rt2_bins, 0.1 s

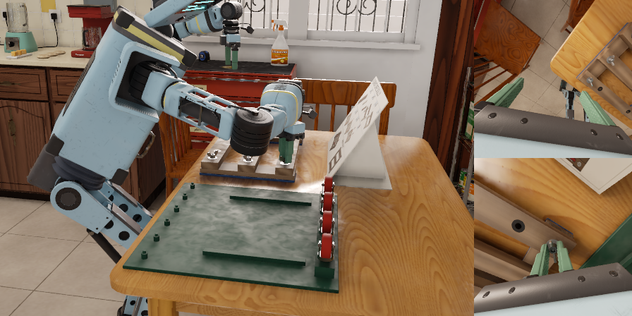R 480 -240 826, 0 0 -100, 36 -93 0, 17. L 449 377 1020, 1 0 -100, 0 -100 0, 110. Base. Camera -22 -1631 1338, 23 92 -33, 97 -24 2

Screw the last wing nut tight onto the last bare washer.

0 128 128 128 128 128 128 149 128 128 128 128 128 128 0 128 128 128
